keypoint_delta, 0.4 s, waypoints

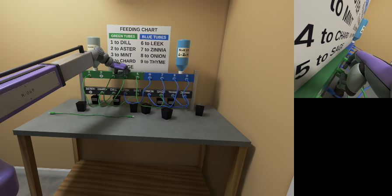R -149 165 1055, 22 91 34, 96 -26 6, 0, tips 17 33 105, 18 62 104, 7 32 74, -8 28 70, -17 29 61. Base. Camera 402, 1 28 96, 100 -3 0

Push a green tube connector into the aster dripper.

R499496498493501499507497500t501495500i499505501m500503509r499503507l500503507 B500500500
